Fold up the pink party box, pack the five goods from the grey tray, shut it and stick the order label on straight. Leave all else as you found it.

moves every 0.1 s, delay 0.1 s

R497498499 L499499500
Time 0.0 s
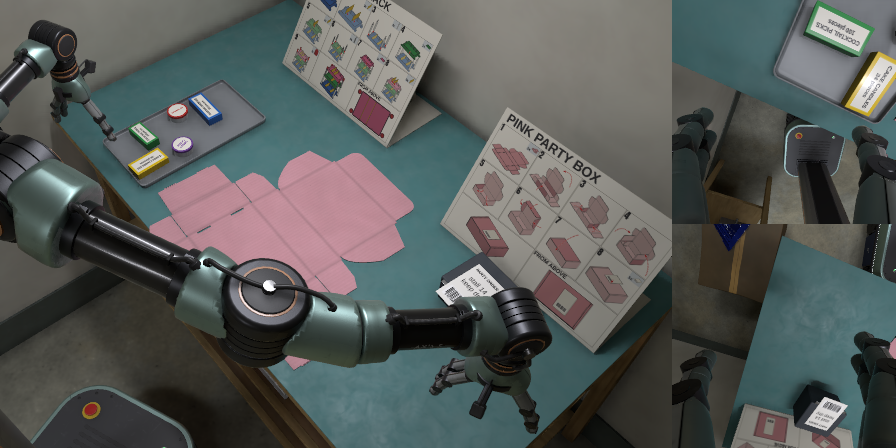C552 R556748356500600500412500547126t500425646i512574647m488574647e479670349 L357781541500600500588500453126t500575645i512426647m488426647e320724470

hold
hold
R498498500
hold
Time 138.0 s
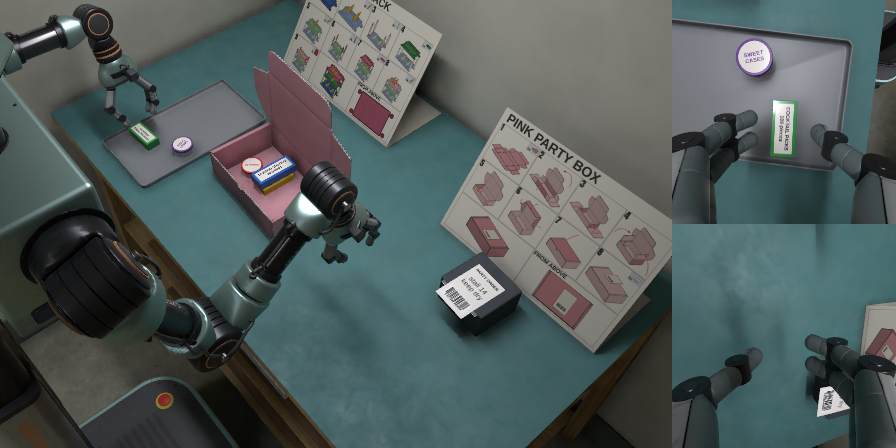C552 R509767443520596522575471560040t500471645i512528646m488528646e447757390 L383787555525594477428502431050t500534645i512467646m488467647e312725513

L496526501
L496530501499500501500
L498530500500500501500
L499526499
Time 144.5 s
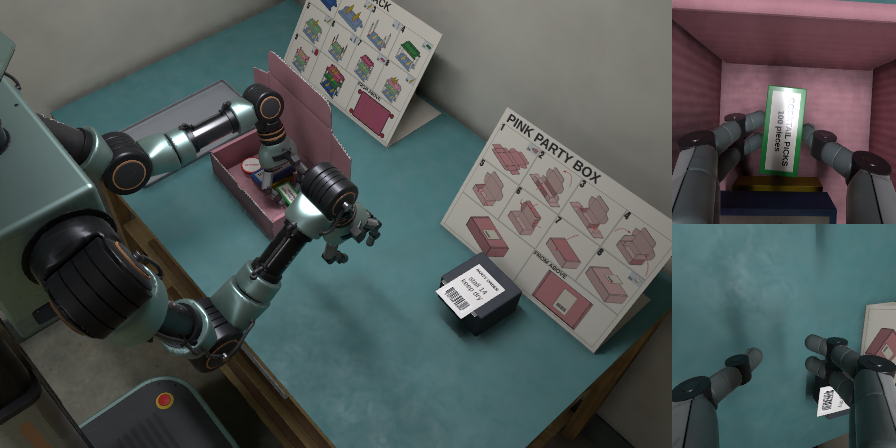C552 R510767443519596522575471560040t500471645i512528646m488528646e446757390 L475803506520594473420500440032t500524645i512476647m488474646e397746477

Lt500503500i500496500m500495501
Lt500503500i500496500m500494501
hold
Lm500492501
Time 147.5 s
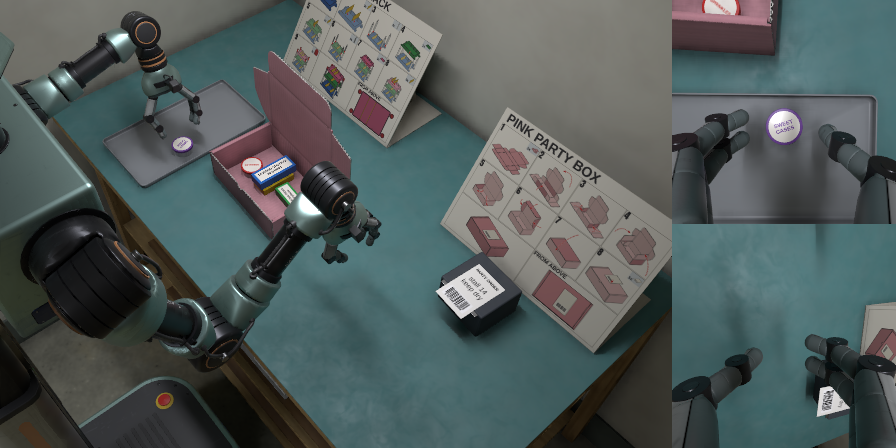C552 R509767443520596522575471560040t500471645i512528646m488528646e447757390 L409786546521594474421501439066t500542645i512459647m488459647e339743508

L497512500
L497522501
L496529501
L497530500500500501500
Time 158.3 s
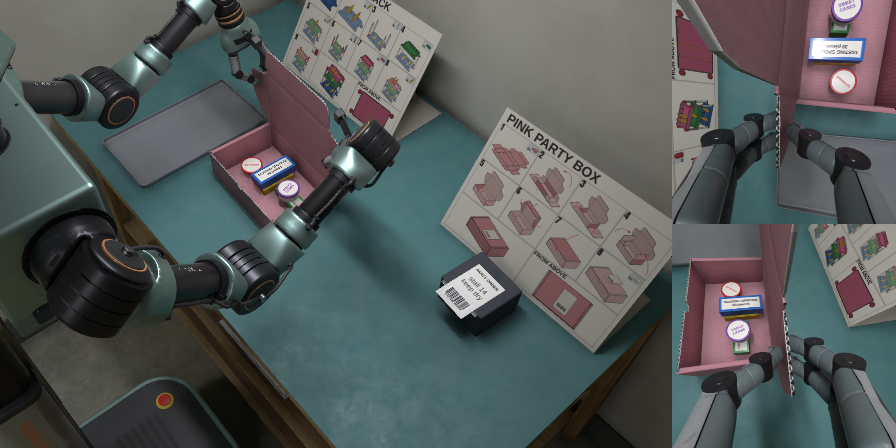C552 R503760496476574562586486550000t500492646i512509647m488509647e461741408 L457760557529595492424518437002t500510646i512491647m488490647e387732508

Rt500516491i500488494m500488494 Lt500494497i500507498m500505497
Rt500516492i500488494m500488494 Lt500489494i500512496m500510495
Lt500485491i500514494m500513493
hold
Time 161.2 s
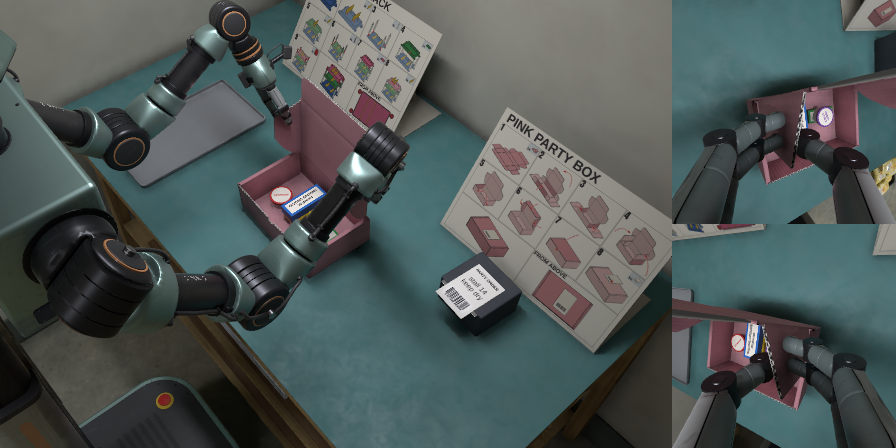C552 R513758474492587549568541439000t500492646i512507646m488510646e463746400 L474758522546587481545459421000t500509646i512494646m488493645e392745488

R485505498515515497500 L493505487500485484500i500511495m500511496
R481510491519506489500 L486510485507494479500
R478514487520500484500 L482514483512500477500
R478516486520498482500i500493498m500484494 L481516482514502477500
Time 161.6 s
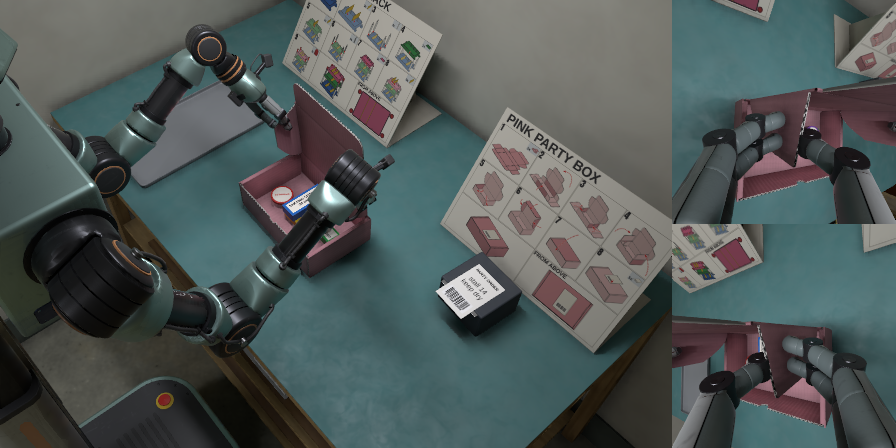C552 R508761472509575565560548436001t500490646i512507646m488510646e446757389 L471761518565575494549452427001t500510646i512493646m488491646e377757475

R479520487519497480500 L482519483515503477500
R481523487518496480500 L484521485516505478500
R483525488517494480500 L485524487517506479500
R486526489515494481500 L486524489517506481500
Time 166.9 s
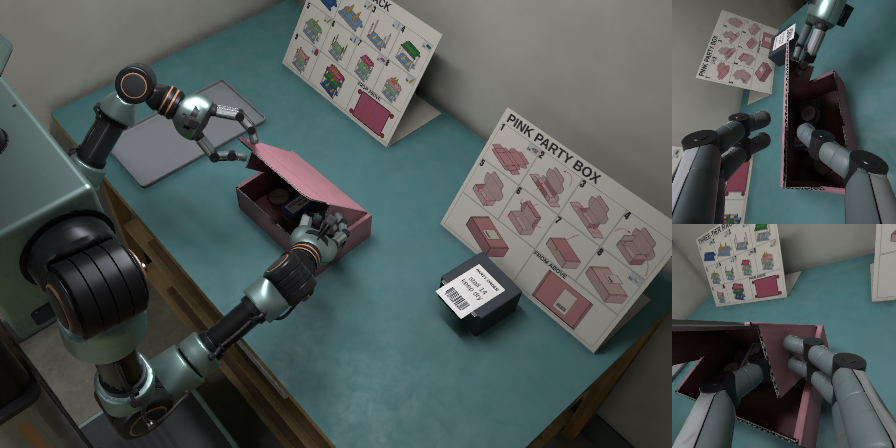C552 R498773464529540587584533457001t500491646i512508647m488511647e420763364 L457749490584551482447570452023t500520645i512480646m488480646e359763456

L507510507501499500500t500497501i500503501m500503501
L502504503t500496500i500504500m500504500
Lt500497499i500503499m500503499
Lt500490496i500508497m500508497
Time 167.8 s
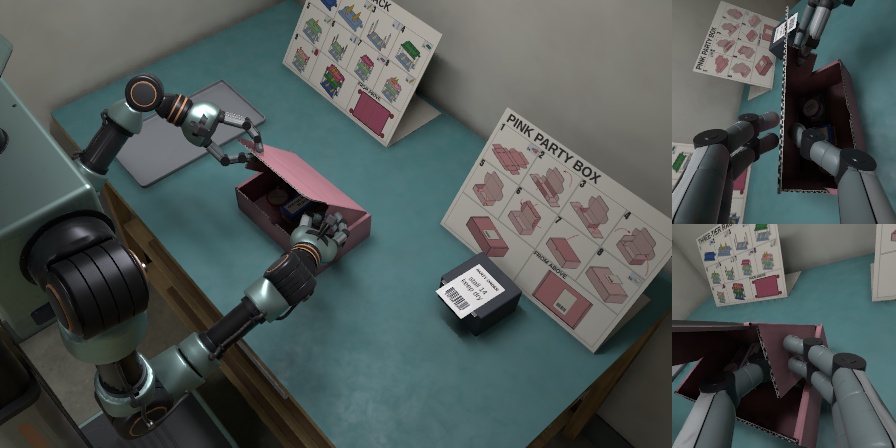C552 R498773464529540587584533457001t500491646i512508647m488511647e420763364 L460753492584551483448570452006t500512645i512488647m488488647e359763456

Lt500495500i500505500m500505500
Lt500495500i500506500m500506500
Lt500497498i500503498m500503498
Lt500490494i500508495m500508495
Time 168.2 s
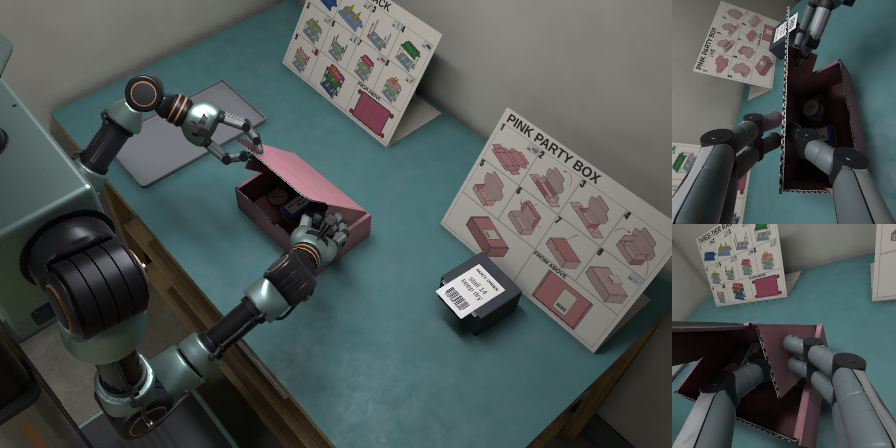C552 R498774464529540587584533457001t500491646i512508647m488511647e420763364 L460753492584551483448570452000t500508646i512491648m488492648e359763456

Lt500484490i500513493m500513493
Lt500483491i500514494m500514494
hold
Lm500513494
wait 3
L498499500
hold
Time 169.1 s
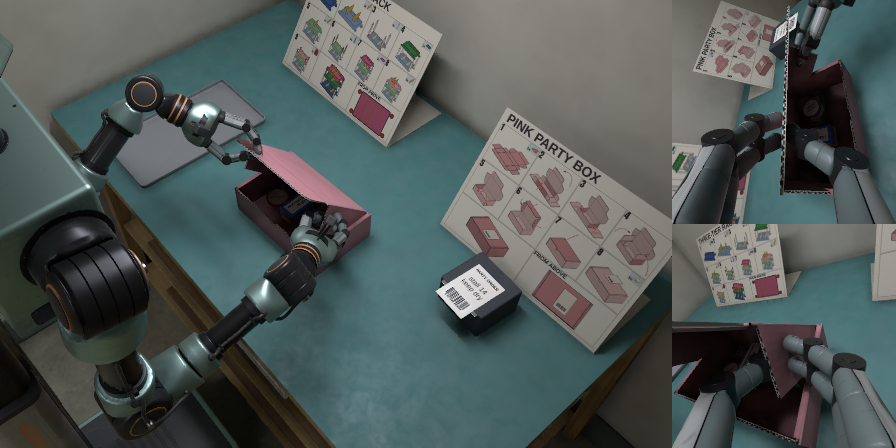C552 R498774464529540587584533457001t500491646i512508647m488511647e420763364 L460753492584551483448570452000t500507644i512492646m488493646e359763456

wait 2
Rt500505498i500499500m500495499
Rt500499500i500499500m500499500
Rt500498500i500502500m500502500
Rt500498500i500503500m500503500
Rt500497500i500505500m500504500
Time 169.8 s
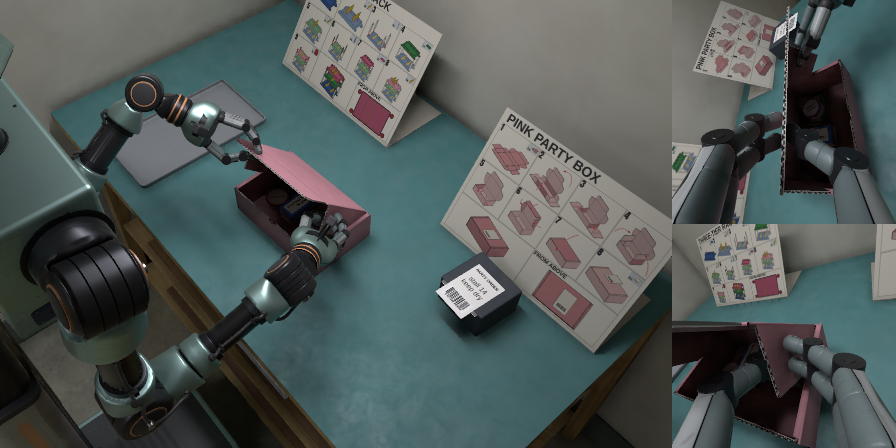C552 R498774464529540587584533457005t500488647i512509647m488512647e420763364 L460753492584551483448570452000t500507644i512493646m488493646e359763457

Rt500492499i500508500m500508500
Rt500489499i500511500m500510500
Rt500492499m500506500
hold
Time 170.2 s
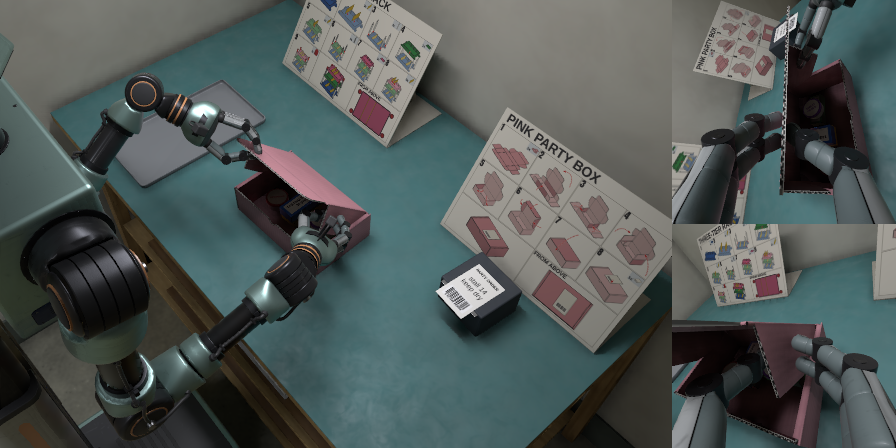C552 R498774464528540587584534457024t500478646i512519647m488521647e420763364 L460753492584551483448570452000t500507644i512492646m488493646e359763457

hold
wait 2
R497497497499499500500
R493493493498497500500
R488487487496494499500
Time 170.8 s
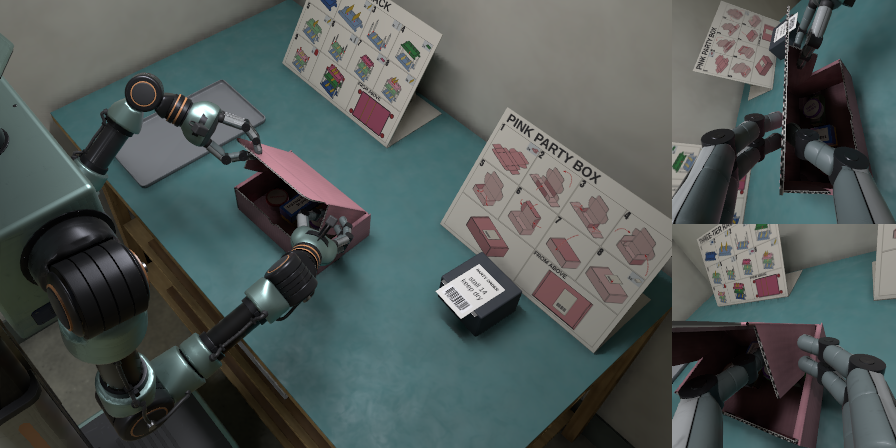C552 R498774464528540587584533457026t500477646i512521647m488521647e420763364 L460753492584551483448570452000t500507644i512492646m488493646e359763457

R483481481494492499500
R487479474492492502500t500494500i500507500m500507500
R499481468490495505500
R510485468489498507500
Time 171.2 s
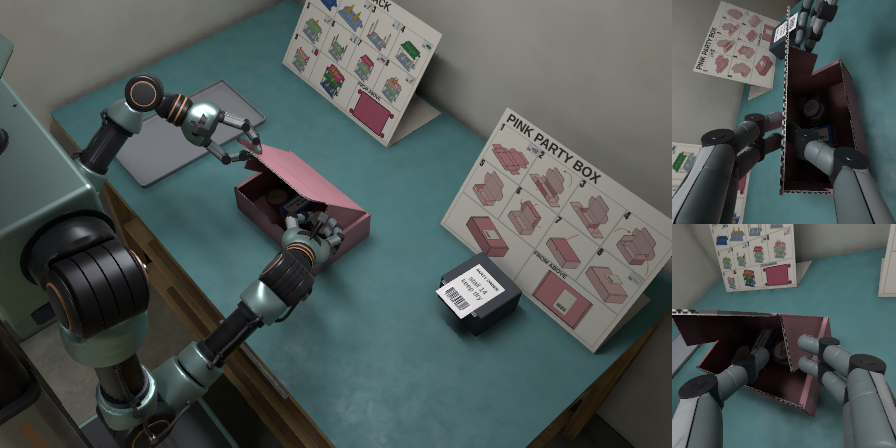C552 R492766455518549585588531463032t500475646i512524647m488524647e429762352 L459753492584551483448570452000t500507644i512493646m488493646e359763457

R515490472490500508500
R523497488490499509500t500493500i500507500m500506500
R535506512488494510500t500485500i500515500m500514500
R544510530488491510500t500486500i500514500m500514500
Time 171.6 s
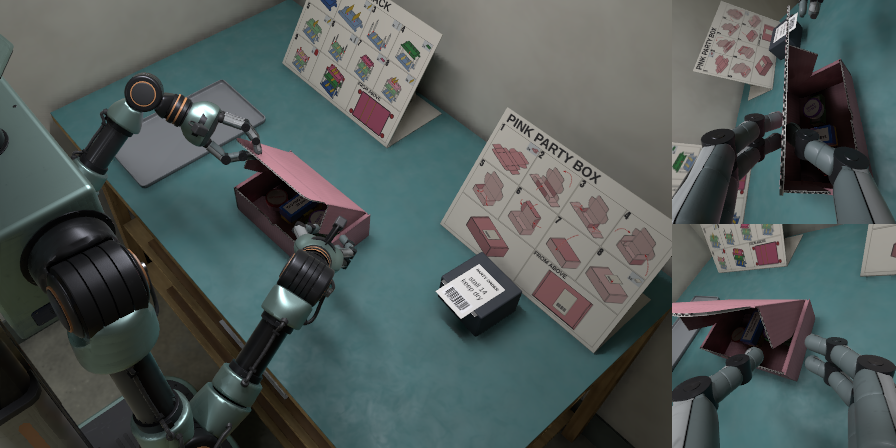C552 R500764446510563577585535460045t500468646i512530647m488530647e450758350 L459753492584551483448570452000t500507644i512493646m488493646e359763457

R542509534489490510500
R539509531489491509500
R534508528490492508500
R529508528491492507500 L499500499
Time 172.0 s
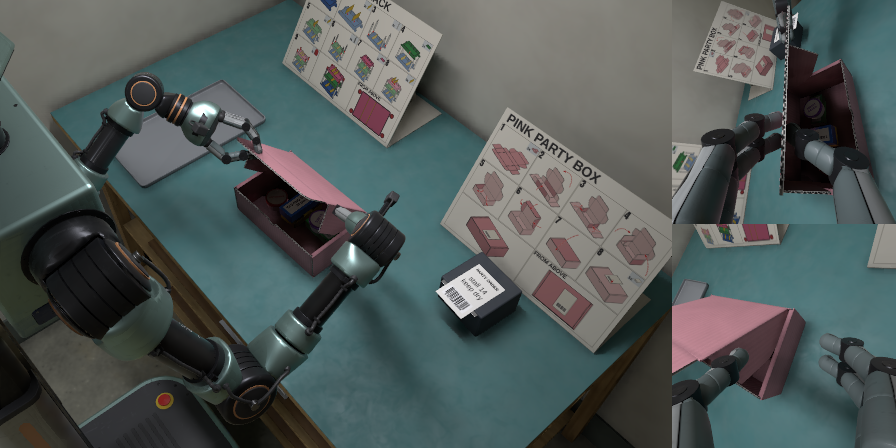C552 R516769458492574567584541465068t500457646i512542647m488542647e464754371 L460753492584551483448570452000t500507644i512493646m488493646e359763457

R524509527493492506500
R516511534496492505500
R503516544501491503500
R488517551505490501500
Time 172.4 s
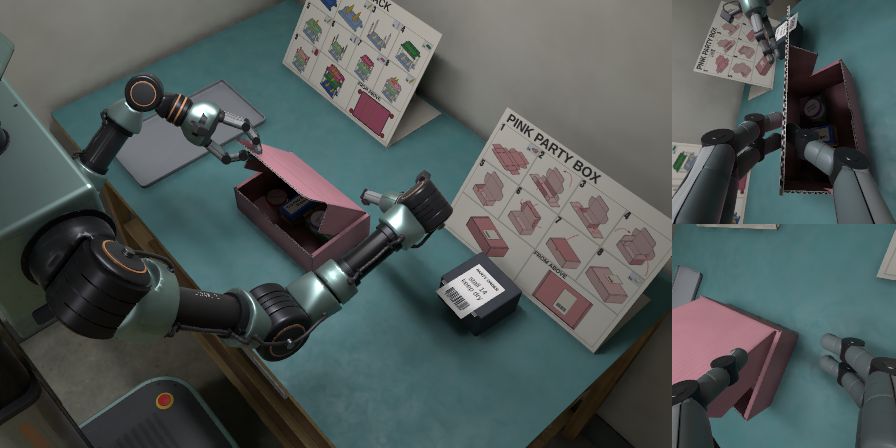C552 R526773470477578558584546472069t500457646i512542647m488543647e476741391 L460753492584551483448570452000t500507644i512493646m488493646e359763456

R477516551507490502500
R468511547508492503500
R460506542508494505500
R454502538507495507500
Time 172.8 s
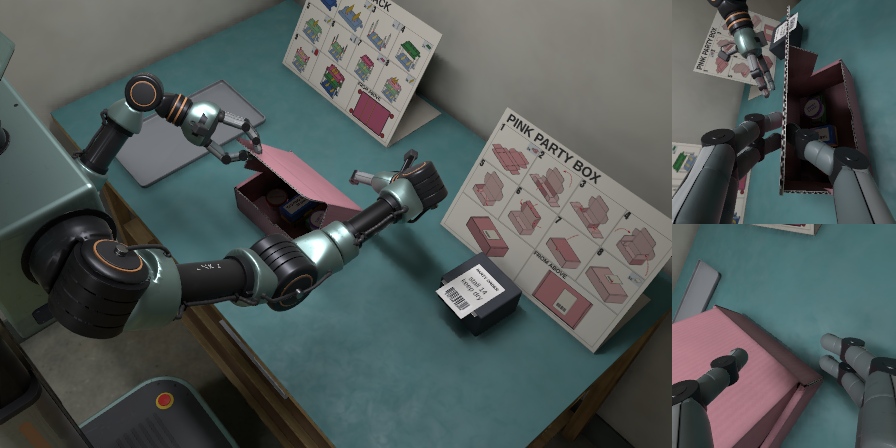C552 R516779494464570561584553490069t500457646i512542647m488543647e476730408 L460753492584551483448570452000t500507644i512493646m488493646e359763456

R452500537507496508500
R455500533506497507500
R464500526505498505500
R476501515504498503500
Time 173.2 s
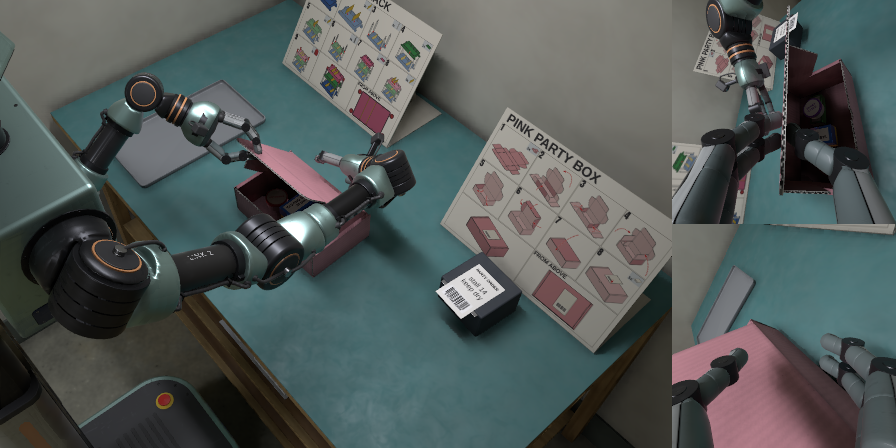C552 R497780509453560564579561500069t500457646i512542647m488543647e470729415 L459753492584551483448570452000t500507644i512493646m488493646e359763456

R486505504
R492508496501499501500 L498502498504500496500
R494510493 L496509496511501488500
R495507494 L494515494517502481500
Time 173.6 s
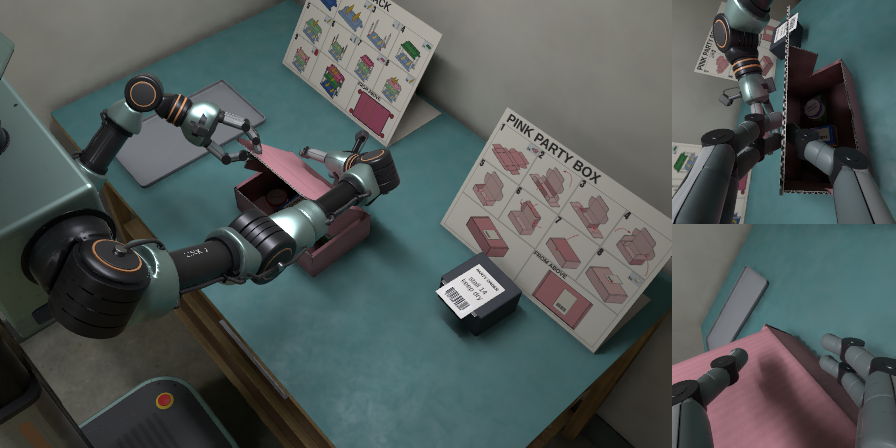C552 R492783511450557565577563503069t500457646i512542647m488543647e468731415 L459753492586548484451574455000t500507644i512492646m488493646e354763453

R497503497 L494518494520501477500
L495518495521500477500
L497518497519498479500i500516493
L499519499518497480500
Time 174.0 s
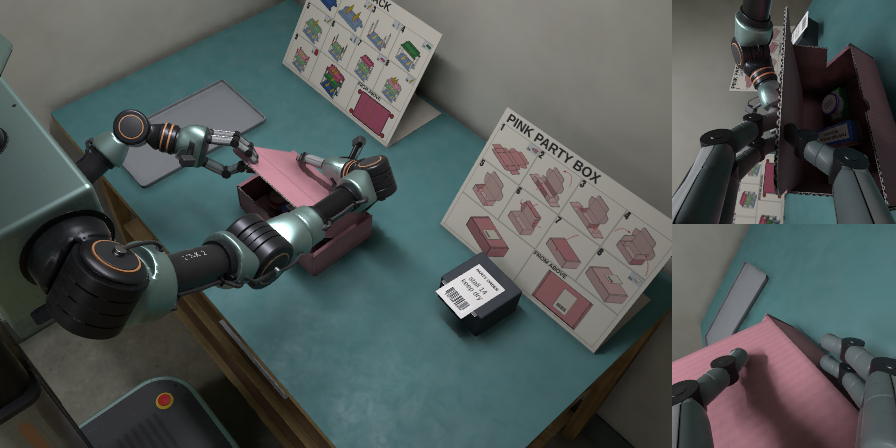C552 R491784510451557565578563503070t500457646i512542647m488544647e468731415 L457759490597523492476595478000t500506644i512490647m488493646e341761442

Rm500498499 L502519502517497481500t500485492i500518491m500511495
Rm500496499 L504519503516498483500
Rm500493500 L507520506516498484500
Rm500489500 L510520509517497483500t500488494i500521491
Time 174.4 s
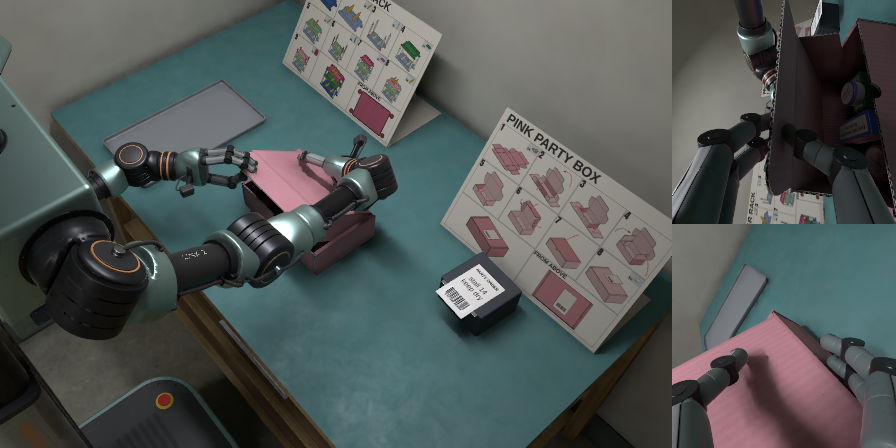C552 R492783510451558566578562504073t500456646i512542647m488551646e468731415 L457765490600500497500600497000t500505643i512488647m488493646e338760440

R496504497498500503500m500485500 L513520511517497483500t500487494i500518493m500514494
R495505497m500482500 L517519514517497483500
Rm500478500 L519515516516497485500t500492496i500514495m500513495
R494504497498499502500m500477500 L509510510508497493500t500496498i500503499m500507498
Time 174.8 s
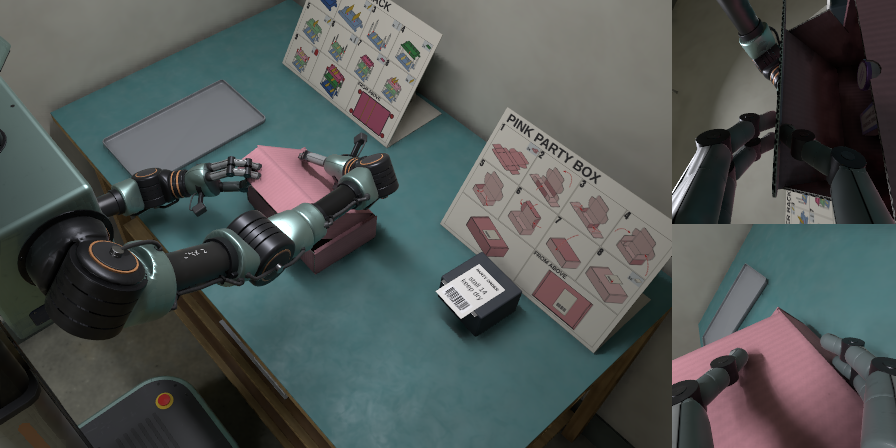C552 R493783510452558566579561504074t500456646i512542647m488553645e469730415 L461772494596473496528593523000t500504643i512490647m488487647e348763450

R492504496498498501500t500506499i500496499m500490501 L498506501497498503500t500498498i500497501m500504499
R491504495499498500500t500515499i500490499m500490501 L495504497487500509500t500499498i500495501m500504499
R492503496t500522497i500485499m500485501 L497503496481502510500t500497498i500498501m500506499
Rt500517498i500490499m500484501 L499503497479503510500t500499498i500498500m500506498
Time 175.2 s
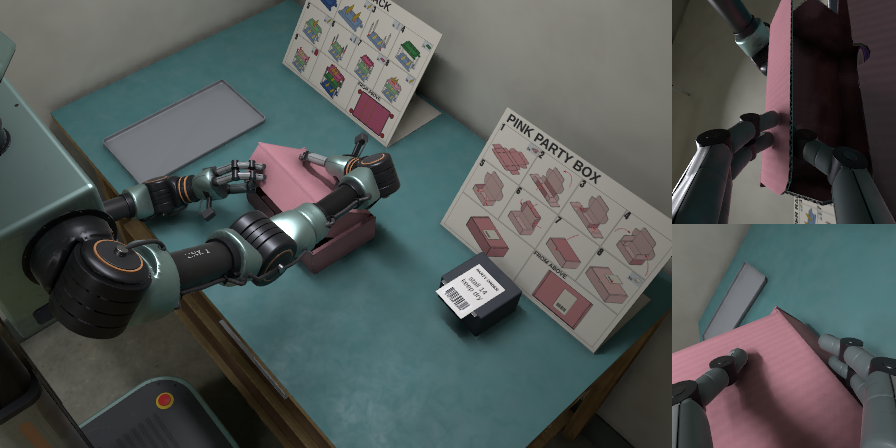C552 R493783510451558565579561505070t500458645i512539646m488552646e469730415 L461775494596473498526594520003t500506644i512487648m488483648e347763448

Rt500506499i500498500m500488501 L500504497478503510500t500502499i500495500m500504498
Rt500496501i500505501m500491501 L500504497477502510500t500515500i500490499m500499497
Rt500493501i500507501m500493501 L500504496477502510500t500511501i500498499m500509496
Rt500492501i500507500m500495500 L500504496477503510500t500519501i500493499m500504496
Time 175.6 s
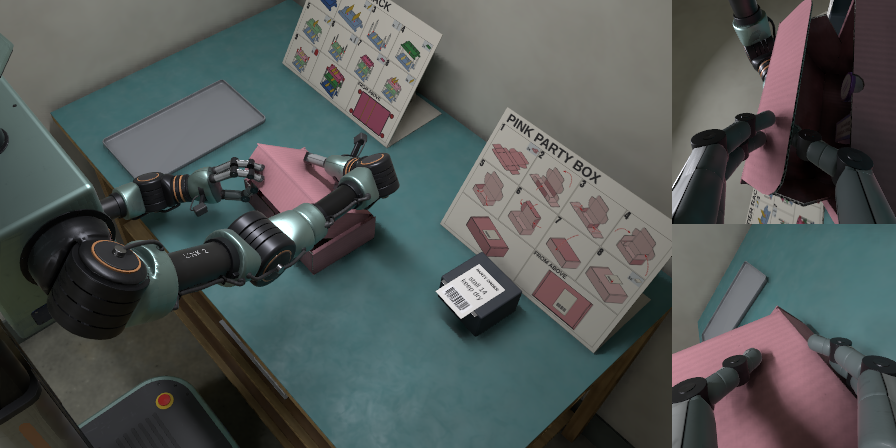C552 R492783510451558565579561505056t500469644i512533646m488552646e469730415 L460776492599487500513598487020t500514643i512481647m488473648e343761443

R493504498499499501500t500492501i500506500 L500504496477503510500t500509502i500496500m500508497
R494504497499498500500t500494500m500496500 L499506495477502510500t500510502i500492500m500506497
R494504497499497499500t500493500i500506500m500488501 L498508494477502510500t500506501i500493500m500505497
R494504497499496499500i500504500m500486501 L498509493477502510500t500505500i500494500m500504498
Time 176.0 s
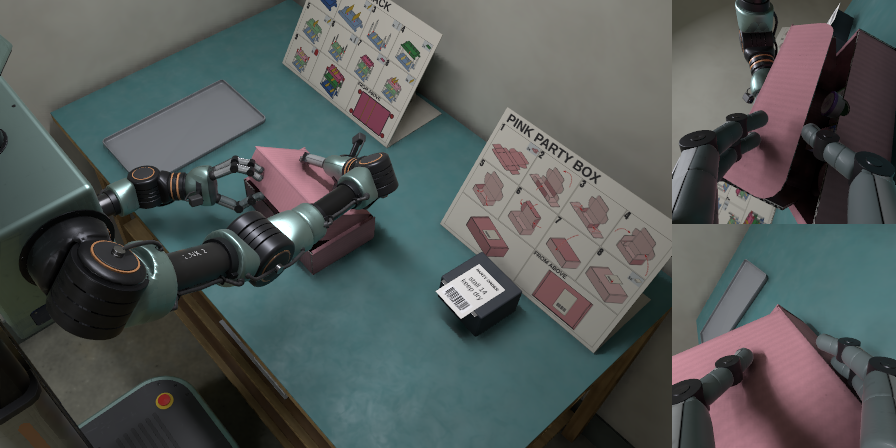C552 R492783510451559564580559507068t500461645i512539646m488553646e468730415 L459777490600498499501592460036t500526645i512476647m488470646e341761441

R494504497500496499500m500484501 L499509493477503510500t500504500i500495500m500502499
R493504497500497499500m500482500 L500508492477503510500t500504500i500495500m500500501
R493504497500497498500m500481500 L500506492477503510500t500504500i500495500m500497502
R492504497500497498500m500481500 L500504493476502511500m500495502
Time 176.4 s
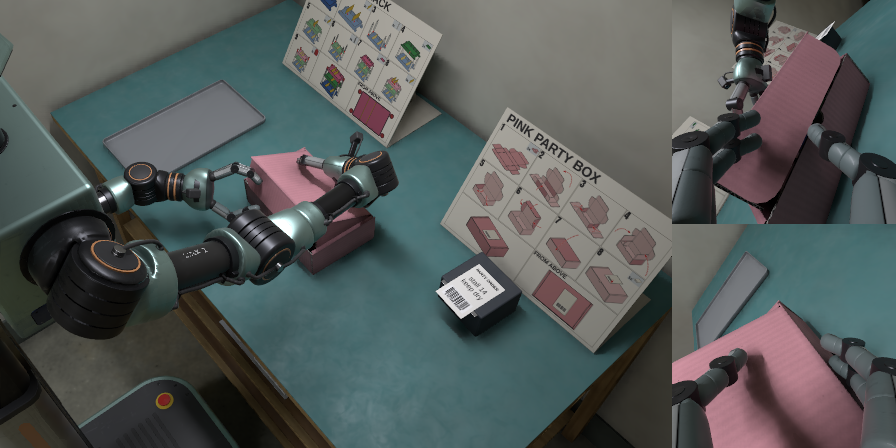C552 R492784509451561562583555511073t500456645i512542646m488551646e468730415 L458781487599512494487572431046t500533646i512468647m488472644e340760440

R492503497500497499500m500480500 L500503494479502510500t500502500m500494503
Rm500480500 L501502497487502506500m500493503
Rm500479499 L502501499494501503500m500492503
Rm500478499 Lm500492503
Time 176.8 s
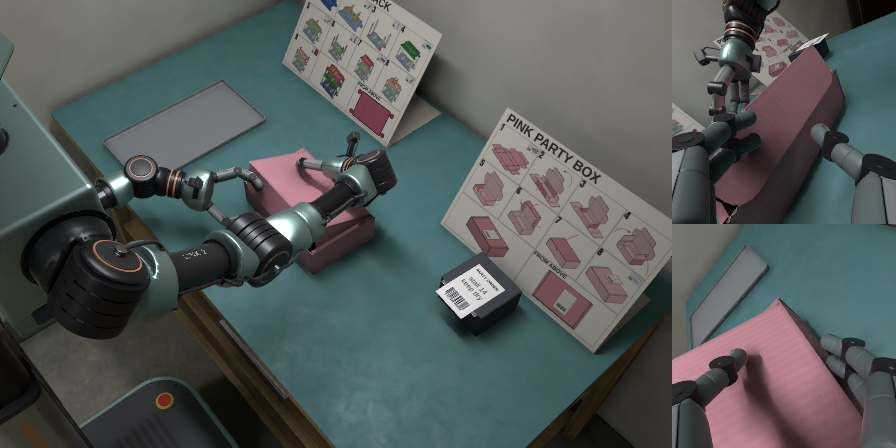C552 R491785509452562562585551515072t500456645i512542646m488549646e467731415 L457783485597520488479552417050t500535646i512466647m488471645e340761440

Rm500477499 Lm500490503
R493502498499500502500m500476499 Lm500490503
R492502498499499501500m500475499 L502502500499501501500m500489503
R491503497499498499500 L501504500498501502500m500488503
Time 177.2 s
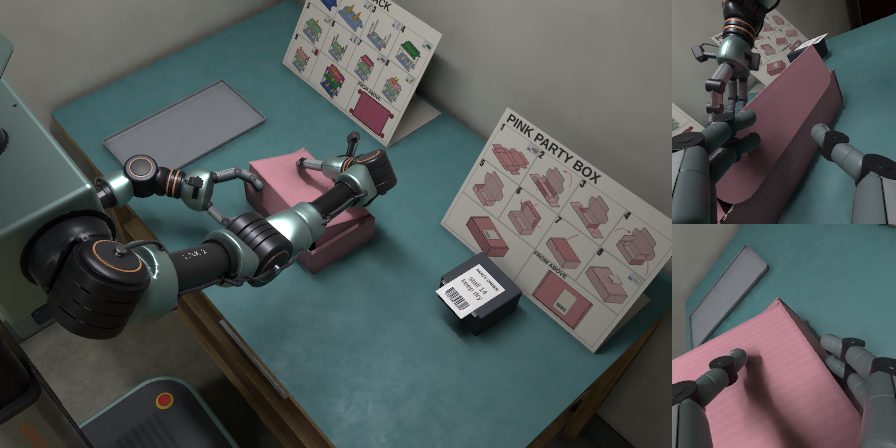C552 R492785509452563562585550515072t500456645i512542646m488547646e467731415 L457783484597521488479551417050t500535646i512466647m488470646e340761440

R491503497500497499500m500474498 L501506499497501503500m500488502
R491503497500497498500 L501507499497501503500m500488502
R491503497500498498500m500473497 L501507499497500503500m500487502
R491503498500498499500m500473497 L501507500497500503500
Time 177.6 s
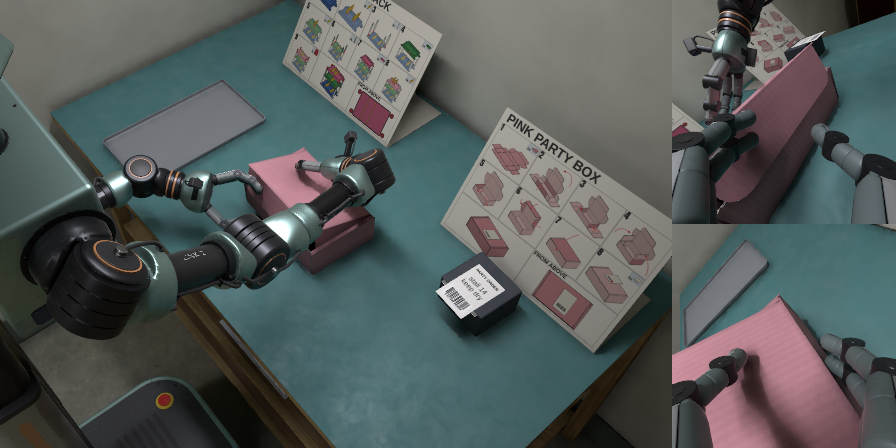C552 R491785509454565561588545518072t500456645i512542646m488547647e465733415 L456785484596524487477548415051t500535646i512466647m488468646e340760440

R491503497500498499500m500472497 L502506500497501503500m500487502
R491503497500498498500m500471496 L501506500497501503500
R491503498501498499500 L501507500496501503500m500487501
R491503498502498500500m500471496 L502507500496501503500m500487501
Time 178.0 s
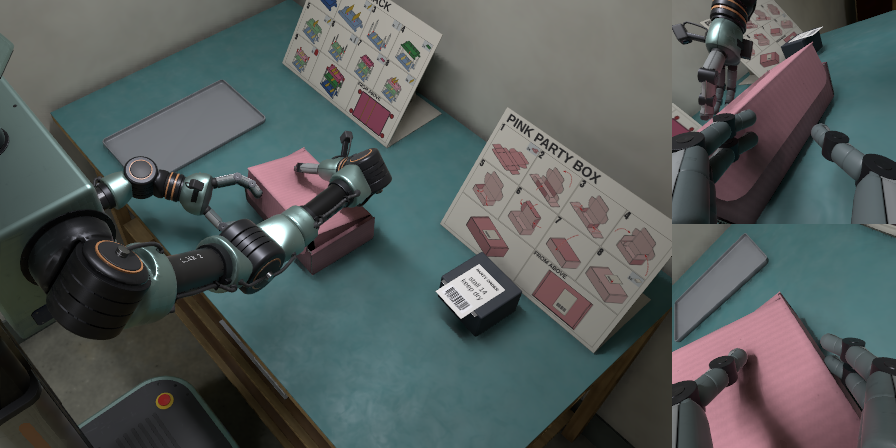C552 R491786508457566561590539521071t500456645i512542646m488546647e463735414 L455787483595527487476544414051t500535646i512466647m488467647e339760440

R491503497503498500500m500471496 L502505500497501503500m500487501
R490504497503498499500m500470496 L501503499497501503500m500487501
R490504498504497499500 L501502499497501503500
R490505498504497498500 L500499499497502502500
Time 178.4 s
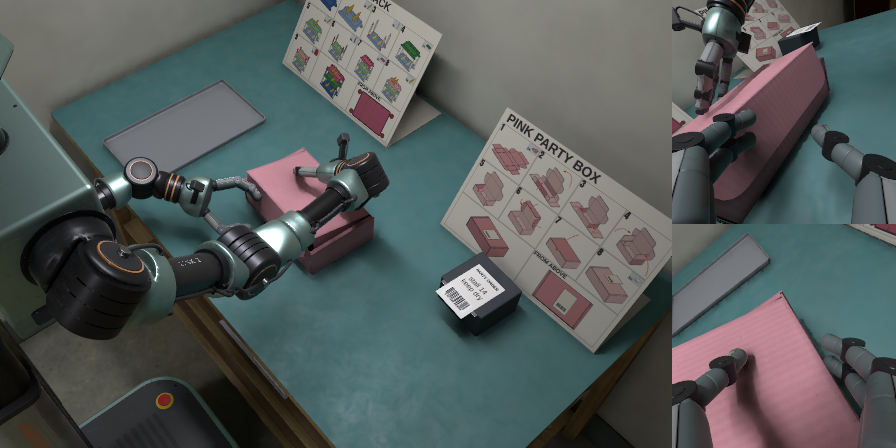C552 R491786508458565563591534525071t500456645i512542646m488545647e462737413 L455789482594530486474541412052t500535646i512466647m488465647e339760440

R490505497505498495500m500471495 L498487499497503501500
R490506497505499493500m500472495 L496475499498504500500
R492507496504499494500m500475495 L496469502501503502500
Rt500504501m500480496 L498476505504504506500m500489501
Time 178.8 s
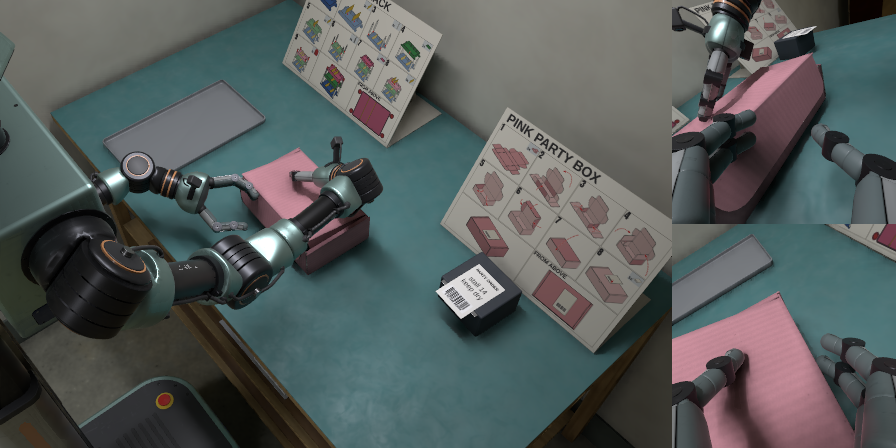C552 R488788508462563567592524530066t500453645i512542646m488530646e457743410 L453783482593531482470537412054t500535646i512466647m488461647e338760441

Rm500493498 L501486510509507514500m500504500
Rt500506501m500499500 L503494515513510520500m500510499
Rm500503501 L504499518515511522500
Rt500507500m500508501 L503503516513509520500m500506499
